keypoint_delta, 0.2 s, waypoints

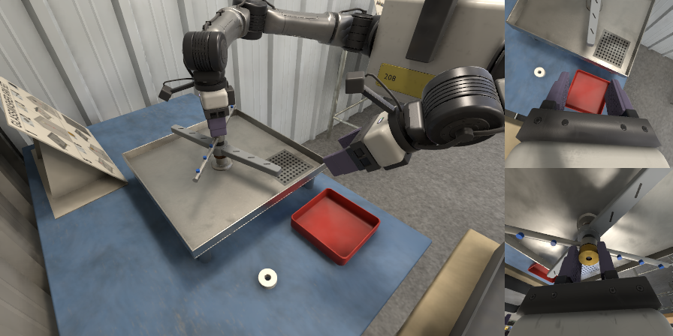R -97 316 533, 0 100 0, -28 0 96, 29. L 151 274 356, -57 71 41, 58 0 81, 60. Camera 506, -2 64 76, 100 3 0

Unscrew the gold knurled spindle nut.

R500500500511500521489500480 L500500500
